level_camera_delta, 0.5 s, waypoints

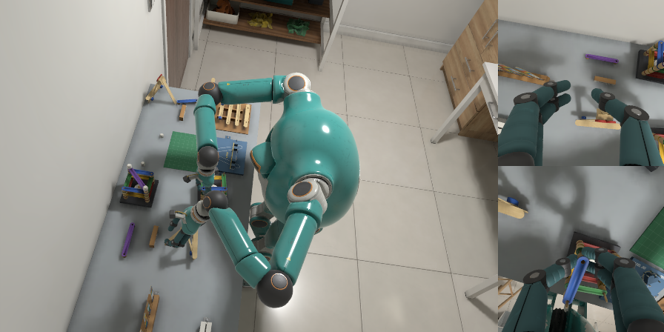R 8 1320 800, -2 100 6, -43 -6 90, 3, tips 0 -11 144, 12 9 146, -12 9 146. L -86 1211 555, -55 83 -9, -8 5 100, 30, tips 0 24 145, 12 -23 146, -12 -23 147. Base. Camera 1421, 11 81 57, 99 -14 0

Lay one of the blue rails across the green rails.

R500513500500500500497t500524487i500481490m500480490 L500500500500500500499t500499501i500500500m500499499 B500500500
